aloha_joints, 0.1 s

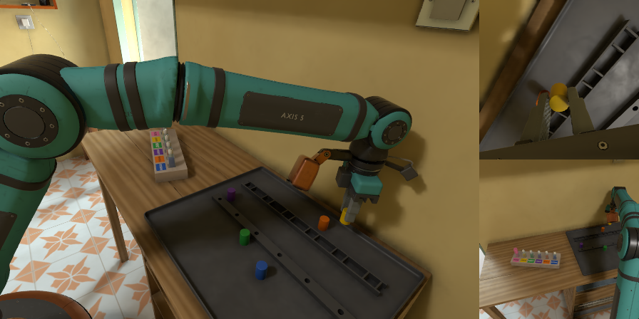R joints 31 28 72 0 80 -163, 810 -445 866, 0 0 -100, -74 -67 0, 23. Camera 289 -605 1278, 60 61 -51, 73 -68 5
[0.536, 0.489, 1.251, 0.003, 1.398, -2.849, 0.21]

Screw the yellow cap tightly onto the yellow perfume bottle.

[0.476, 0.418, 1.301, 0.003, 1.420, -2.884, 0.16]
